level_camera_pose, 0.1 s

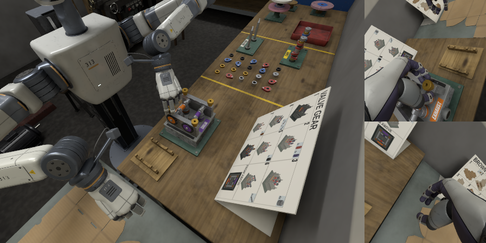R -169 520 112, 0 100 0, 83 0 -56, 24, tips 15 27 124, 23 66 126, 7 67 125, -9 40 66, -21 39 59. L -84 492 435, 0 100 0, -29 0 96, 27, tips 15 -26 124, 24 -68 125, 6 -68 125, -10 -40 64, -21 -38 58. Camera 657, -5 80 60, 100 6 0
R458630278500600500583500444024t500500500i500500500m500500500r500500500l500500500 L479623359500600500471500596027t500500500i500500500m500500500r500500500l500500500

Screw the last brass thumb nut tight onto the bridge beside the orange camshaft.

Rl500500499 L479623358500600499432501574027t499500500r500500501l501500501
